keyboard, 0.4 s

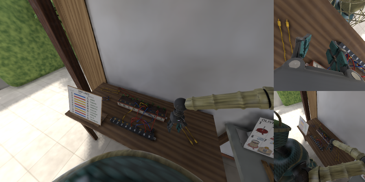R 281 681 330, -1 97 -22, -100 -1 1, 60. Base. Head 23 42. Camera 858, 0 66 75, 100 0 0

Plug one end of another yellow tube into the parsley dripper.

> d106 f7 s9 k20 q7 l1
